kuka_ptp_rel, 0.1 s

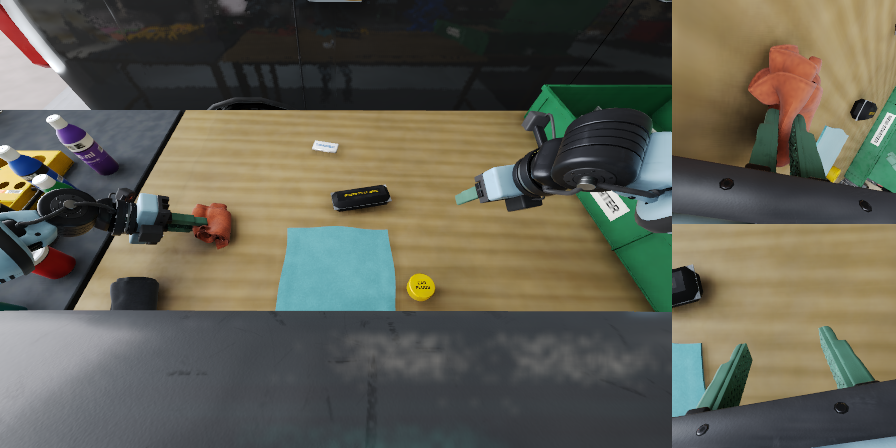R joints 114 69 -97 129 -114 70 54, 468 -287 140, 42 7 -91, 18 -98 1, 65. L joints 71 77 -74 103 -57 38 20, 465 324 35, 31 -67 -67, 26 -62 74, 12. Torso joints 441. Base. Head 0 58. Camera 163 0 518, 53 0 -85, 0 -100 0

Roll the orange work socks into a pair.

L: GRIP(9.1)
